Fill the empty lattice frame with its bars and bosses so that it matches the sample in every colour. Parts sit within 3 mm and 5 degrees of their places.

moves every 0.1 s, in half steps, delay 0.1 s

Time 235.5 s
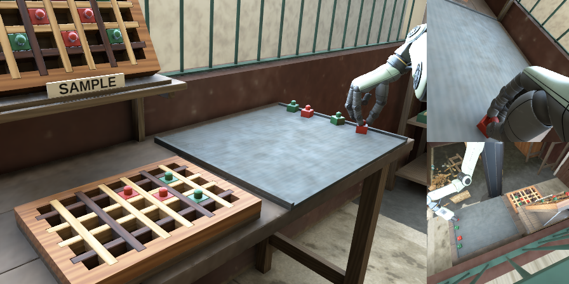C522 R615585516500600500401500516007t519541649i531566651m508568650r486549579e617537436

Rt501510497
R500500500t501510497m500496498r500500497
R500496500r500500497
R500478500t501509498r500500497
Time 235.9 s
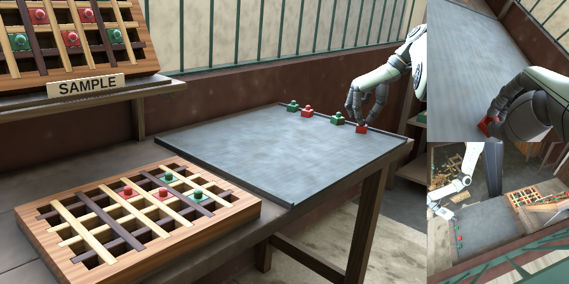C522 R615585516500600500401500516005t519543648i531565650m508568650r486549574e617537436

R500452500i499495498r500501497
R484438494500502500500r500501497
R454438483500506500500
R428454469500510500500r500501497
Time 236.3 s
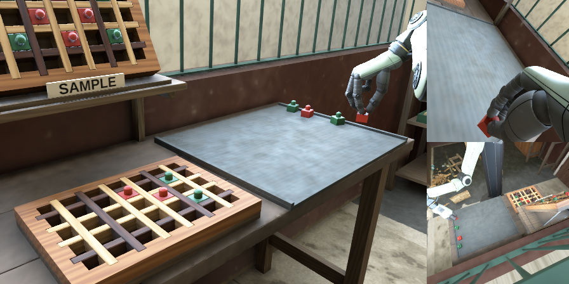C522 R610572514500600500402500519005t519543649i531565650m508568650r486550571e615538435

R412474460500512500500
R405492452499512502500
R406500447499512502500r500501498
R410502444499512502500
